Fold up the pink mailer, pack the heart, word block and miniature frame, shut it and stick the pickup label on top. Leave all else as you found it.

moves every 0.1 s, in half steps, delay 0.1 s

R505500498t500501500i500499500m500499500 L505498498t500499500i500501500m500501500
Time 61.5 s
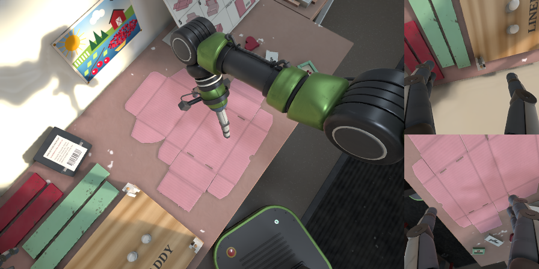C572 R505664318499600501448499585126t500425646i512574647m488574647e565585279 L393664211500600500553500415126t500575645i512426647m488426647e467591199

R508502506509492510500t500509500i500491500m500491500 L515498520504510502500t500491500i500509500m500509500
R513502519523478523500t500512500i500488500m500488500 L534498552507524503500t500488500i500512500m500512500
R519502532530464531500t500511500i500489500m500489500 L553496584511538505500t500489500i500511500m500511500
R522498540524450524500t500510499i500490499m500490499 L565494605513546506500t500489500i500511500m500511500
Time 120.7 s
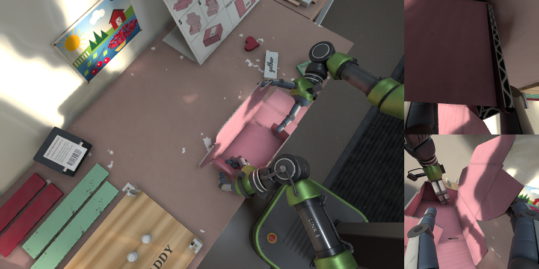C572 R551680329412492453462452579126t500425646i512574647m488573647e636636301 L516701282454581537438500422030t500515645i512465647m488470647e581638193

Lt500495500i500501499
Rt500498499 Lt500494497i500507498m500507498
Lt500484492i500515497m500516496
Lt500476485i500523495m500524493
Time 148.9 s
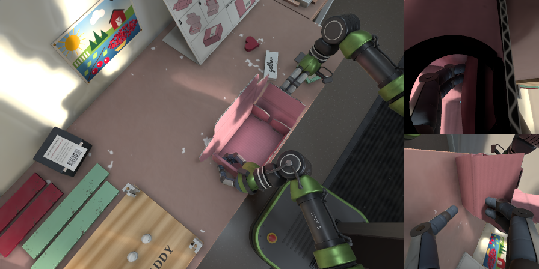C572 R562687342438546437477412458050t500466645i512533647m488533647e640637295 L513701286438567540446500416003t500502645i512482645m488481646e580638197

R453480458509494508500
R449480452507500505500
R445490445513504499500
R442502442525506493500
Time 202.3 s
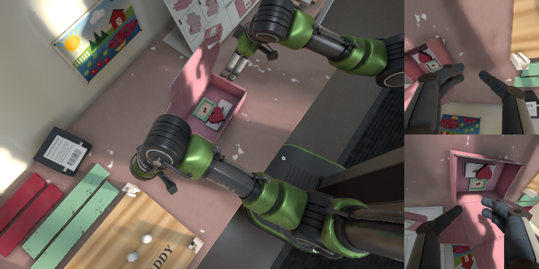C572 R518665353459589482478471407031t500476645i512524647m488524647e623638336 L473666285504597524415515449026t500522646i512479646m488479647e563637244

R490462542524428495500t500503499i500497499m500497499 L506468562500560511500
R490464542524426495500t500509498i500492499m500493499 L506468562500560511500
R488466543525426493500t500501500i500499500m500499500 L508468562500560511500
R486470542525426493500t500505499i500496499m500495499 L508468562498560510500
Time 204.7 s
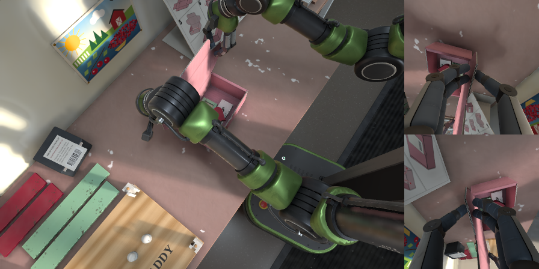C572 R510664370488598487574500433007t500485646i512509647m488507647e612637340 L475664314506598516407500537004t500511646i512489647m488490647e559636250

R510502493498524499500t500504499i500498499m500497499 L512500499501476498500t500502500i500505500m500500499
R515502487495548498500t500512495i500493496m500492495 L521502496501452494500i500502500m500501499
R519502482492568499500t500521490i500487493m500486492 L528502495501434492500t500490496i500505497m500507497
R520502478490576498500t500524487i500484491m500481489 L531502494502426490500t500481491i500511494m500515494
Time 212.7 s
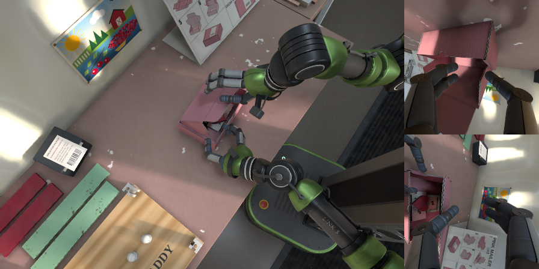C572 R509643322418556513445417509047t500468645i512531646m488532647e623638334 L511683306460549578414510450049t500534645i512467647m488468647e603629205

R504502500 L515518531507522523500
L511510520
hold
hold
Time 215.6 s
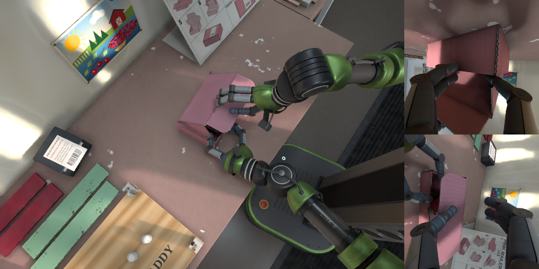C572 R516656319418556512445417508051t500464646i512531646m488532647e634638337 L513688311464541584408499461049t500534646i512467647m488468647e601630208

Rt500500501
Rt500501500 L506496501
hold
Rt500501499
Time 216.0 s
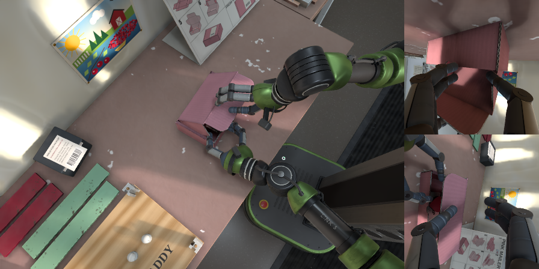C572 R516655319418556512445417508050t500465646i512531646m488532647e633638337 L512686310464541584408500461051t500536646i512467647m488468647e602630207

Rt500501499 Lt500499500
Rt500501499 Lt500498500
Rt500501500
Rt500501500 L504506500
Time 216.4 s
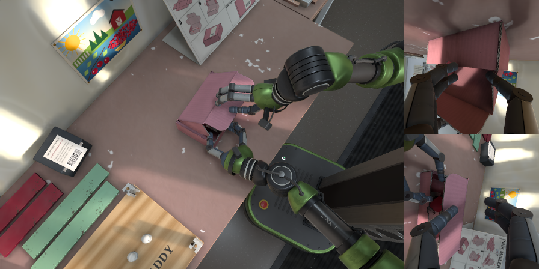C572 R516655319418556512445417508048t500466645i512531646m488532647e633638337 L513686310464541584408500461050t500535646i512467647m488468647e602630207

hold
hold
hold
L508502477t500495500i500504500m500505500
L507498455498498499500t500489500i500511500m500506500
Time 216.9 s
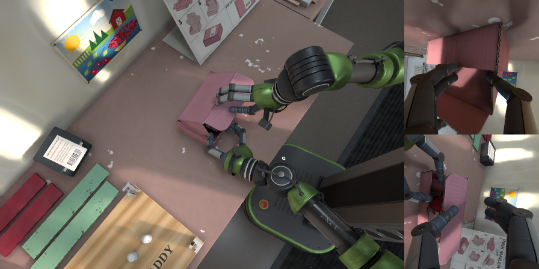C572 R516655319418556512445417508047t500467645i512531646m488532647e633638337 L512686310464541584408500461049t500534646i512467647m488468647e602630207

L499488438497492492500t500494500i500510500
L483478440495484487500t500494500i500505500m500506500
L462472448494478480500t500499500m500502500
L443470460490476474500t500492498i500504499m500505499
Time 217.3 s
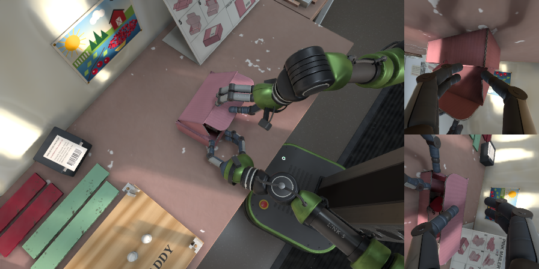C572 R516655319418556512445417508047t500467645i512531646m488532647e633638337 L511684302462543582410503457034t500526646i512476647m488473647e609627207

L430472476489480465500t500498500i500502500m500503500
L420476493490488458500t500493498i500505499m500506499
L410482515491496450500t500502500i500500501m500501500
L401488537493502442500t500502500i500499500
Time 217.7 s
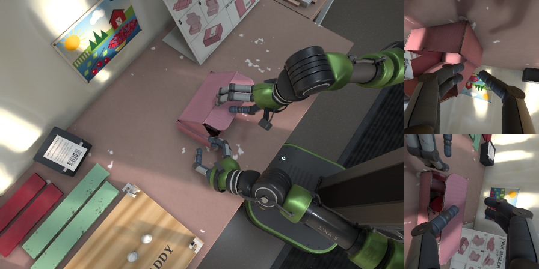C572 R516655319418556512445417508047t500467645i512531646m488532647e633638337 L499680296461554574417515445026t500521645i512479646m488478647e610630216

L395494559492508438500t500503501
L395502576492510433500
L405512592489512430500
L420522603487510429500
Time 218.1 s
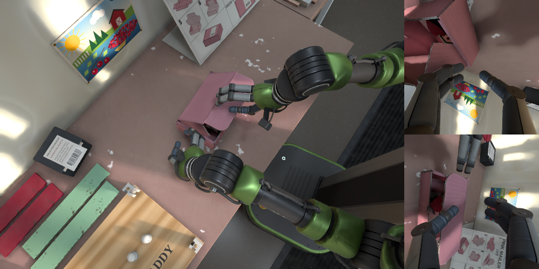C572 R516655319418556512445417508047t500467645i512531646m488532647e633638337 L483679303482566573426539446028t500523645i512478646m488478646e587638233

L445538611485510430500
L469552615484510432500
Rt500500501 L496562608483508438500
L518566593483508444500
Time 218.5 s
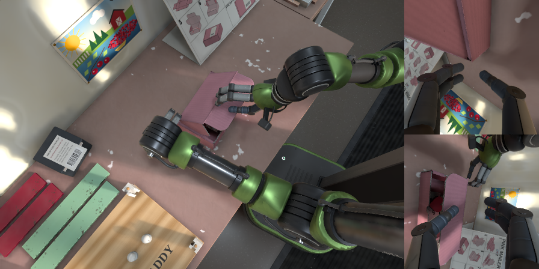C572 R516655319418556512445417508047t500468645i512531646m488532647e633638337 L472685321514572568442562446028t500523645i512478646m488478646e554634250

L535566579484506452500
Rt500499500 L534550556488504467500
L524528530493502482500
hold
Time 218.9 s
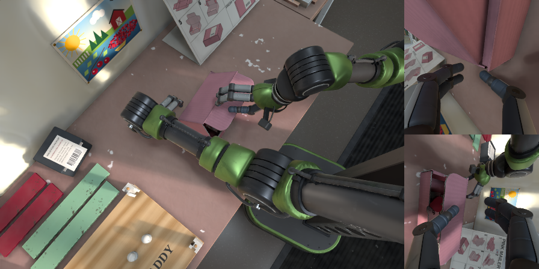C572 R516655319418556512445417508047t500468646i512531646m488532647e633638337 L475696335537570561460571443028t500523645i512478646m488478646e537625264

hold
hold
L505500498
L511500496
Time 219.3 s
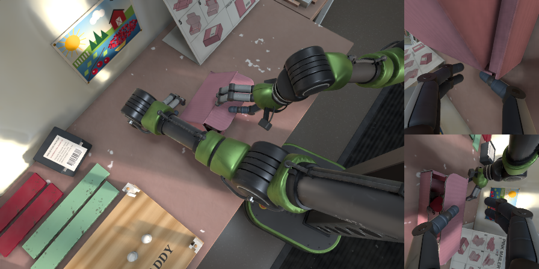C572 R516655319418556512445417508047t500468646i512531646m488532647e633638337 L476697336540569560462572442028t500523645i512478646m488478646e535623265

L523500486
R505508498 L532500481
R509526495500502500500t500498500
R512544492 L517500492
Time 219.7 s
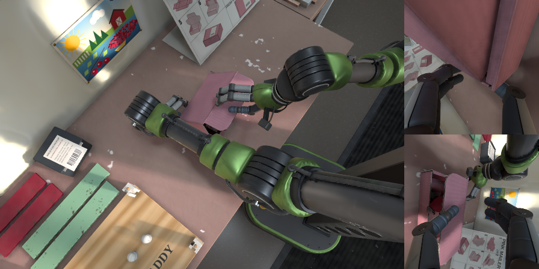C572 R516656319418556512445417508047t500468646i512531646m488532647e633638337 L479697334540570560462572442028t500523645i512478646m488478646e538625264

R509556495501504498500
R499558502t500498500
R485554509499502497500
R472544518499500497500t500498500
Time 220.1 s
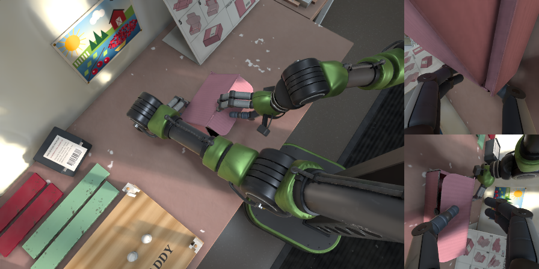C572 R516664318419557514444418509047t500468645i512531646m488532647e635638338 L480697334540570560462572442028t500523645i512478646m488478646e539626263

R460530526499500497500
R458518525499500497500 Li500500501
R470510519
hold
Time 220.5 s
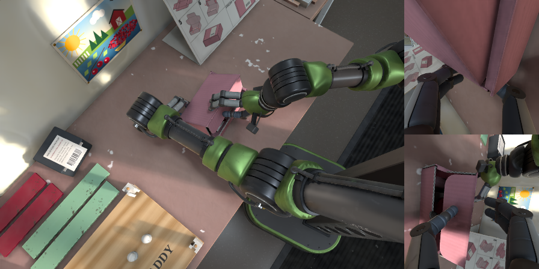C572 R511668322420559513442419510049t500466645i512531646m488532647e632638336 L480697334540569560462572442028t500523645i512478647m488478646e539626263

hold
Rt500501500
hold
R502502501500500500500t500502500i500498500m500497500 L507500499
R505516498499500493500t500504500i500496500m500495500
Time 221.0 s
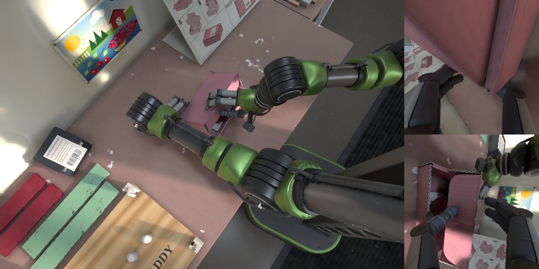C572 R509669323420559513442419510048t500466645i512531646m488532647e630638336 L480697334540569560462572442028t500523645i512478647m488478646e539626263

R511536494498500484500t500504500 Li500501499
R517544492497498481500t500504500i500496500m500495500
R520542489497498481500t500504500i500501500m500496500
R523540488497500481500t500504500
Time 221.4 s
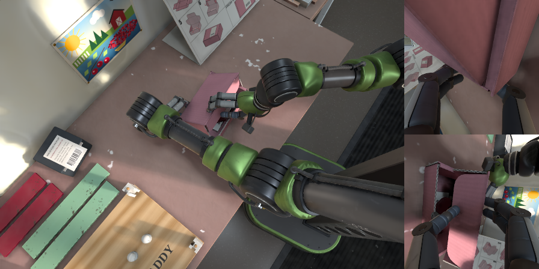C572 R511673322424564513437423511041t500470645i512529646m488527647e628638335 L480697334540569560462572442028t500523645i512478647m488478646e539626263

R523536486497500477500
R520528489498500479500t500502500i500497500m500497500
Rt500507498i500492499m500492498 Li500499500
Rt500504499i500494499m500494498
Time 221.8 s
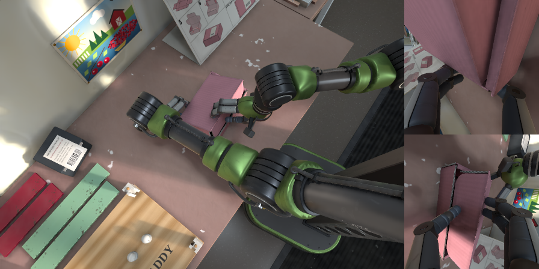C572 R514678320432573511428431512040t500472645i512531646m488526647e626638335 L480697334540569560462572442028t500523645i512479646m488478646e539626263

Rt500504499m500494498
Ri500496500m500495499
hold
Li500500501
hold
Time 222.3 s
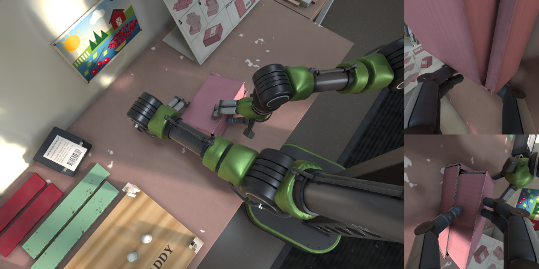C572 R514679320434574511427433512035t500474644i512527647m488523646e625638335 L480697334540569560462572442028t500523645i512478647m488478646e539626263

L503498499
Ri500497499 L503496499
Rt500504500i500496499m500495499
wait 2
Li500500499
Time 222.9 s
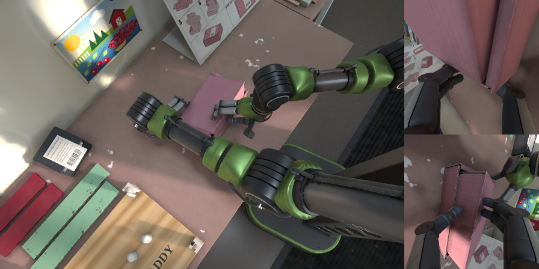C572 R514679320434574511427433512034t500474645i512527646m488523646e625638335 L480697334540570560462572442028t500523645i512478647m488478646e539626263

hold
R507508499499500497500t500502499i500498499m500497499 L492498492502492501500
R519522497497500486500t500501500i500499500m500499500 L461492474506474501500
R528538495494500478500t500498500i500501500m500501500 L432486455508456501500
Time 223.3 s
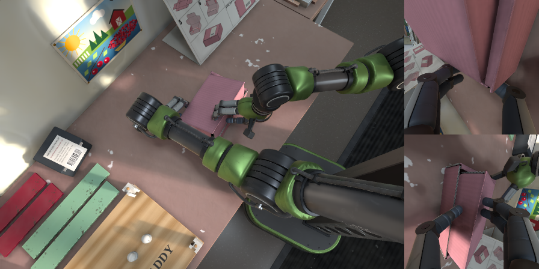C572 R515680320435575511426434512033t500475645i512527646m488523646e625638335 L479697333538569561463572442028t500523645i512478646m488478646e539626262

R529546493495500476500t500496500i500503500m500503500 L415482441510444502500
R523552493496500483500t500495500i500504500m500504500 L411480435512438503500
R516554494499500493500t500493500i500507500m500507500 L412480431512436503500
R511552496t500490500i500510500m500511499 L417482431512434503500
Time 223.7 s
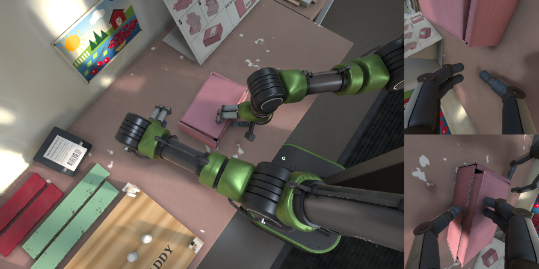C572 R519687319444582509419443513041t500471645i512530646m488528647e624638334 L465694324517565574481576437028t500523645i512478646m488478646e539628257

R508536497i500506500m500512499 L419482432512434503500
R505512498m500510499 L420482432511432505500
R505484498m500506500 L419484432511432505500
R505458502500494500500t500499501m500500501 L418486433509432504500
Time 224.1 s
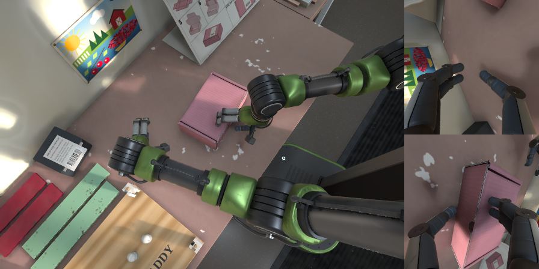C572 R520692318444582509419443513059t500463645i512538646m488540646e625638334 L450691313487561579503579439028t500523645i512478646m488478646e541630251

R510434513500482500500m500497501 L420486434510430502500
R513424530500466500500 L419488436510430502500
R513428545498452505500m500497500 L418490438510430502500
R509438559496440509500 L417492440510430502500
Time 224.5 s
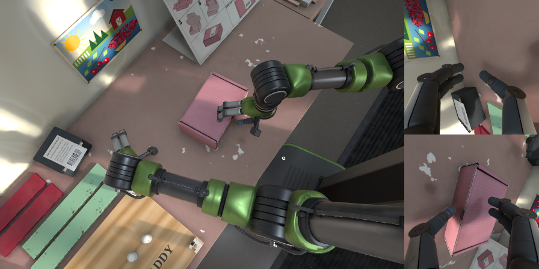C572 R520681321443582502418443504059t500462646i512538646m488539647e625638335 L435689302457556571524583449028t500523645i512478646m488478646e542630248

R504450570496432514500 L415494441510430502500
R498462580497426512500 L412496442510430502500
R490476587498424510500 L412496442508428501500
R481488592498420510500 L422496448508436501500
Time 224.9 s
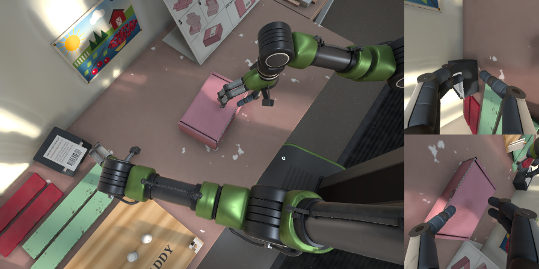C572 R520673331442578478426438476059t500462646i512538646m488538646e628638335 L420688292432552552540586467028t500523645i512478646m488478646e538629247

R475502596499420508500 L450498465505456502500
R472514599499418506500
R469526600499418506500 L496498494
R472528588498428505500
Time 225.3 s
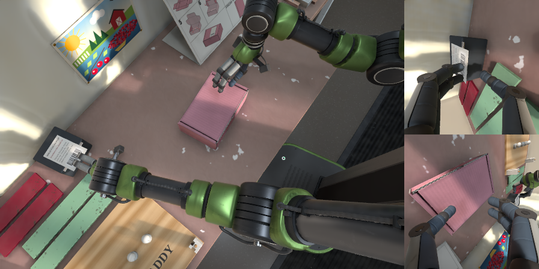C572 R516673346454575453446434447059t500462646i512538646m488538646e619638338 L411688286421550536546587480028t500523645i512478646m488478646e533626248

R482522560498452504500
hold
R500504509502490501500
hold
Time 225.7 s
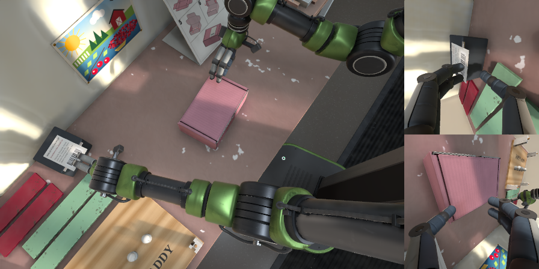C572 R513676356467574441463433436059t500462646i512537646m488538646e608636343 L411688287421550536546587480028t500523645i512478646m488478646e533626248

hold
hold
Rt500503500i500498500m500498500 L485502509503500508500t500497500i500502500m500502500
Rt500505500i500495500m500495500 L469504517508500517500t500495500i500504500m500505500
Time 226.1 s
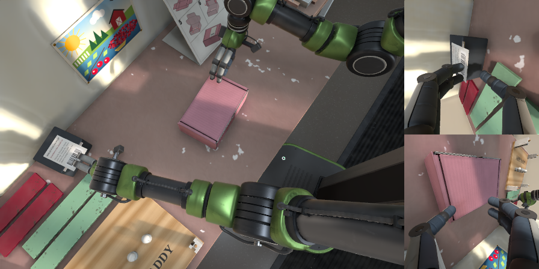C572 R513676355467574441464433435059t500462646i512537646m488538646e608636344 L411688286421550536545587480028t500523645i512478646m488478646e533626248

Rt500505500 L463504521508500521500t500495500
Rt500505500i500495500m500495500 L470500518509500519500t500495500i500504500m500505500
Rt500506500i500495500m500495500 L484498511505500513500t500495500i500504500m500505500
Rt500506500i500495500m500495500 L496496505503500508500t500495500i500504500m500505500
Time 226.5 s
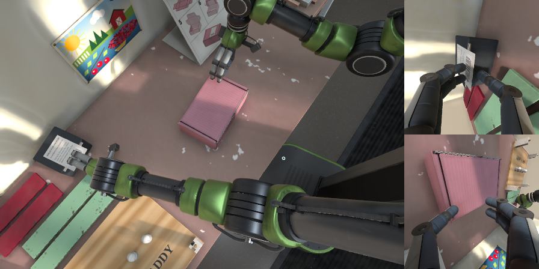C572 R512676355467574442464433435048t500467646i512533646m488533646e608636344 L405689290416540538536592484017t500517645i512482646m488483646e529624249

Rt500506500i500495500m500495500 Lt500495500i500504500m500505500
Rt500506500i500495500m500495500 Lt500495500i500504500m500505500
Rt500506500i500495500m500495500 Lt500495500i500504500m500505500
R504502502t500506500i500495500m500495500 Lt500495500i500504500m500505500
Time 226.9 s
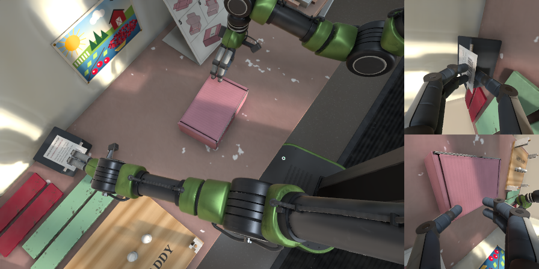C572 R513676355467574442464433435035t500475646i512527646m488527647e608636343 L404688290416538538534593485007t500511646i512486646m488489647e529624250

Rt500506500i500495500m500495500 Lt500495500i500504500m500505500
Rt500506500i500495500m500495500 Lt500496500i500504500m500505500
Rt500506500i500495500m500495500 L507490499i500504501m500500499
Rt500506499i500495500m500495500 L510480498t500498499i500505500m500500499
